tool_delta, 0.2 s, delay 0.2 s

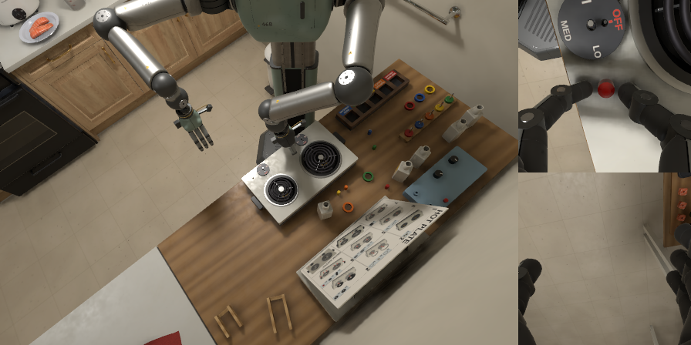R -385 1022 632, 0 100 0, 52 0 -86, 115, tips 0 -67 145, 23 66 147, 0 66 147, -23 66 147. L -15 1119 600, 19 98 10, 38 2 -92, 22, tips 0 21 145, 23 -97 133, 0 -18 147, -23 -98 132. Base. Camera 1204, -12 91 40, 99 13 0

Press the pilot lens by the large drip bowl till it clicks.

R500500500500500500501t500500500i500499500m500501500r500499500 L501500496500500500501t500500500i500494496m500499500r500494496 B500500500
